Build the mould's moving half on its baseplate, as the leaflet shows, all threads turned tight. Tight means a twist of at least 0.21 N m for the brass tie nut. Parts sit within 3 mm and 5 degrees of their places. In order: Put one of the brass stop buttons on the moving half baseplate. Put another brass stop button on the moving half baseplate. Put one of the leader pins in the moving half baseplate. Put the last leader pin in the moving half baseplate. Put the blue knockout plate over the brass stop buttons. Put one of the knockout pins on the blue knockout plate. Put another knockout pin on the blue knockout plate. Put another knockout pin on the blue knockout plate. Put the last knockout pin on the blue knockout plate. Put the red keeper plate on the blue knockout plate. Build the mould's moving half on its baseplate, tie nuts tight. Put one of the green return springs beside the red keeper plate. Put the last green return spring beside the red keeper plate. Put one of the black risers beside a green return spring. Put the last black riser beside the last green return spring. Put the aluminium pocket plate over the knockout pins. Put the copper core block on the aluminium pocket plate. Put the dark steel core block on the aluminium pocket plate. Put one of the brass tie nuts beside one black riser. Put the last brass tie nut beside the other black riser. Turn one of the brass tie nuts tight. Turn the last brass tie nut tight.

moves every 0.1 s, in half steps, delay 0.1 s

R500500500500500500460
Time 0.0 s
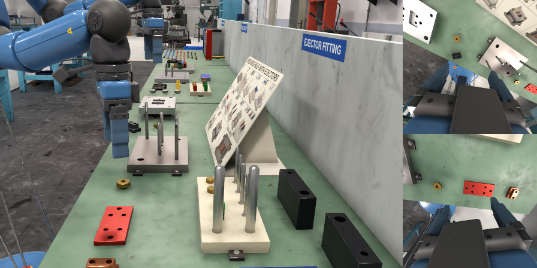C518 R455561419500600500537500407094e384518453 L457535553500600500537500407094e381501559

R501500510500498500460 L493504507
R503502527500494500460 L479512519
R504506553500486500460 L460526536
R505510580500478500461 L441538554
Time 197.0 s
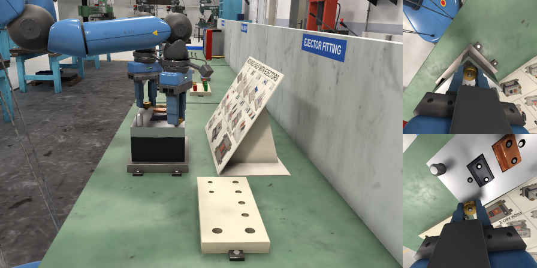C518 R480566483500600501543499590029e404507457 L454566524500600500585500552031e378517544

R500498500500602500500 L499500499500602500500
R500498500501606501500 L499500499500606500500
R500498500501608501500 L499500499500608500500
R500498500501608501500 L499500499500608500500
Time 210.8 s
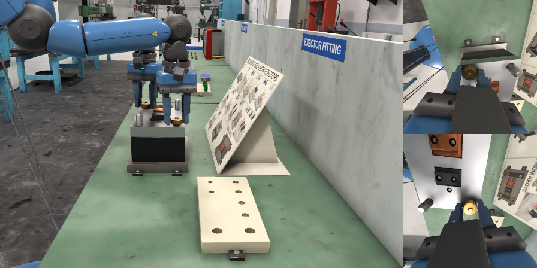C518 R480567483500600501591500540037e404507457 L454567524500600500599500484037e377517544

R500498500500394500500 L500500500500394500500
R500500500501406499500 L500500500500406500500
R500500500501422499500 L500498500501424499500
R499500499499454499500 L500498500501454499500
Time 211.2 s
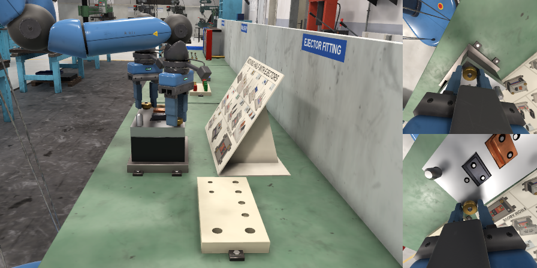C518 R480567483500600501540499592037e404507458 L454567524500600500583500555037e377517545

L500500500500484500500
R499500501500498500500
hold
R500498500500500500463 L499498499500502500462
hold
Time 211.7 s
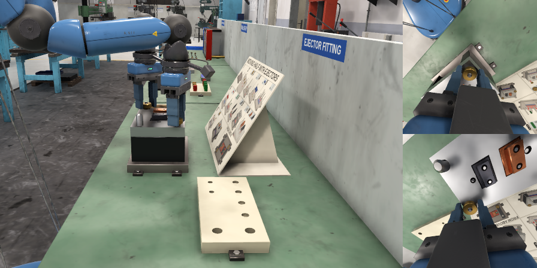C518 R480567483500600501527499596037e404507458 L454567524500600500575500566037e377517544

L499500501500500500500
hold
L500500500
hold
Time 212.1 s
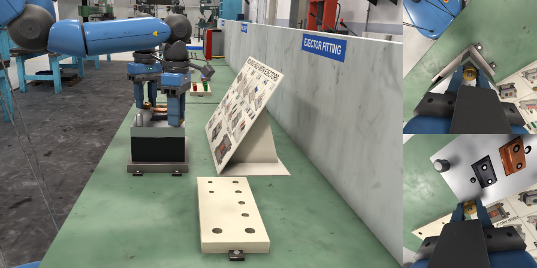C518 R480567483500600501527499596029e404507458 L454567524500600500575500566031e377517544

R500500500500506500500 L499500499500506500500
R500500500500532500500 L499500499500532500500
R500500500501562501500 L499500499500562500500
R500500500501588501500 L499500499500586500500
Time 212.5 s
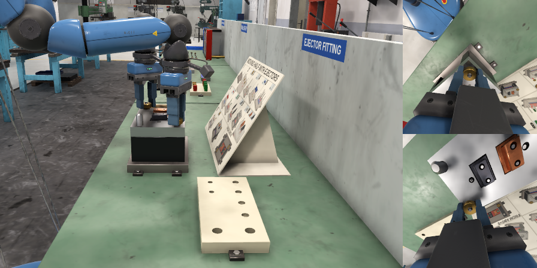C518 R480567483500600500537499593029e404507457 L454567524500600500582500558030e377517544

R500500500501602501500 L499500499500602500500
R500500500501606501500 L499500499499608501500
R500500500501608501500 L499500499499610501500
R500500500501608501500 L499500499499610501500
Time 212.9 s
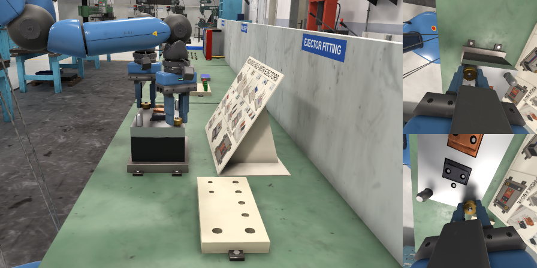C518 R480567483500600500589499545029e404507458 L454567524500600500599500489030e377517545

R500500500503608500500 L499500499499608501500
R500500500503608500500 L499500499499608501500
R500500500503608500500 L497500500500608500500
R499500499503608500500 L497500500500608500500
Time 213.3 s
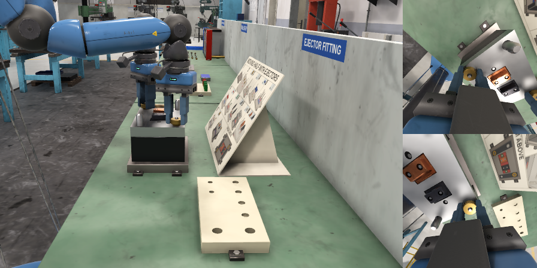C518 R480567483501600500594499466029e404507458 L454567524500600500559500420030e378517544

R499500499503608500500 L497500500500608503500
R499500499501610501500 L497500500500608503500
R499500499501610501500 L497500500500608500500
R499500499501608501500 L497500500500608500500
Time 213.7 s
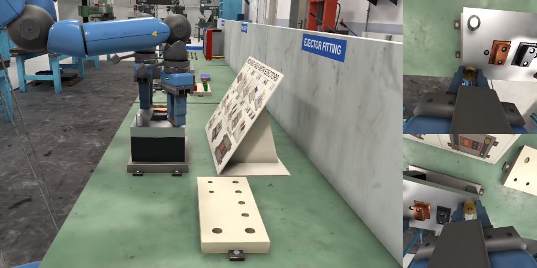C518 R480567483501600500539500408029e403508458 L454567524499600500482500402030e378517544

R499500499503608500500 L497500500500608500500
R497500500503608500500 L497500500501610501500
R499500501503608500500 L497500500501608501500
R499500501503608500500 L499500501499608501500
